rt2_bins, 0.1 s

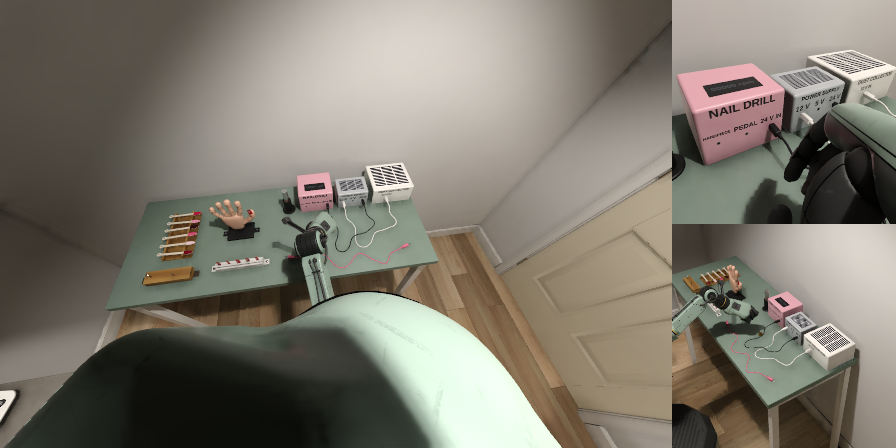R 492 319 91, 14 48 -87, 96 -27 0, 14, tips 22 33 129, 23 80 130, 8 52 89, -13 49 79. Base. Head 25 56. Camera 94 30 834, 51 24 -83, 43 -90 0

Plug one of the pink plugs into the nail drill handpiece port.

0 118 129 125 127 128 142 224 128 128 128 128 128 128 128 128 128 128 128 128 128 128 128 128 128
